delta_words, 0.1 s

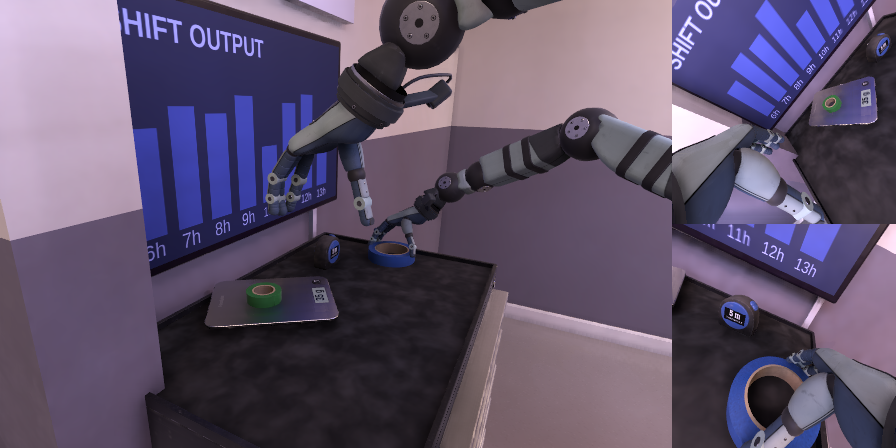R 139 333 895, -27 91 -32, -76 0 65, 81, tips 13 -20 98, 18 95 101, 4 96 102, -10 94 100. L -10 111 417, 0 100 0, 88 0 -47, 81, tips 13 10 103, 18 -89 104, 3 -89 105, -11 -90 102. Camera 357, 1 29 96, 100 -2 0

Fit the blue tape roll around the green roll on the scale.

R up 3 tipaway 0t498514505i500489504m500493502r501498501 L right 0 tipaway 0
